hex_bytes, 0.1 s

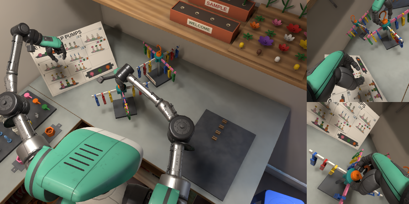R -166 974 793, 0 100 0, -30 0 95, 36, tips 15 21 124, 22 72 126, 4 72 126, -13 69 121, -28 71 110. L -463 890 895, 1 100 0, -91 1 -42, 9, tips 15 -30 124, 15 -65 126, 7 -43 74, -10 -41 66, -22 -39 60. Base. Camera 1181, 0 82 58, 100 0 0

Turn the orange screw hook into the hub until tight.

8007FD8087F98066239FC8008008008008008008008008008008008007FF80A7F4800800800800800800E6C800800800800800800800800800800800800800800800800800800
